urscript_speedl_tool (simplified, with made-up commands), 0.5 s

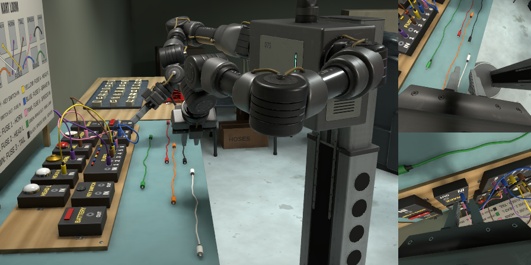R -228 436 1545, -70 67 -26, 18 -19 -97, 23. L -27 396 1192, -11 77 63, 98 0 18, 23. Base. Camera 536, 0 30 95, 100 1 0

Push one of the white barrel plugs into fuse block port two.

right: speedl(in_tool([0.006, 0.017, -0.049, -0.34, 0.23, 0.41]), a=5)
right: rq_move(203)
left: speedl(in_tool([0.023, 0.020, 0.100, -0.11, 0.00, 0.12]), a=5)
left: rq_move(203)
set_base([0.000, 0.000, 0.000])
